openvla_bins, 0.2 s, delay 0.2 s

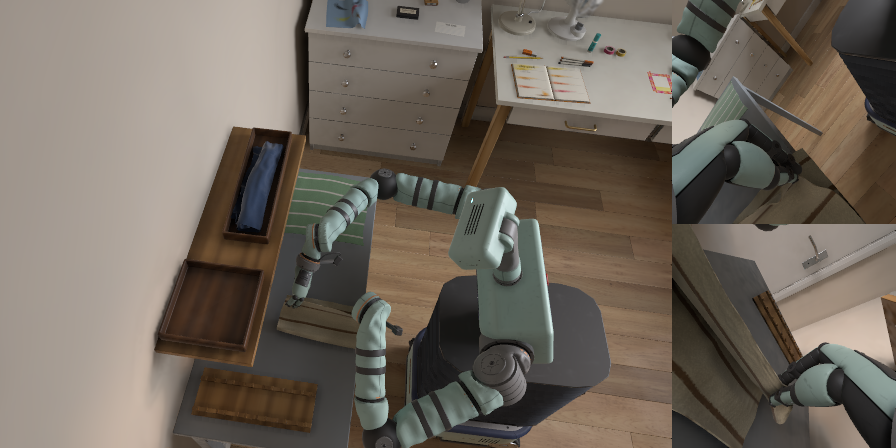R -117 216 1361, -38 62 69, -19 68 -71, 0, tips 12 38 105, 19 44 106, 2 40 106. L 83 251 1345, -16 66 74, -18 72 -67, 0, tips 11 -37 104, 19 -39 104, 2 -40 107. Base. Camera 2111, 4 -55 -83

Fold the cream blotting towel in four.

129 130 139 126 131 124 0 128 128 128 128 128 128 128 128 128 128 129 140 125 128 128 0 128 128 128 128 128 128 128 128 128 128 128 128
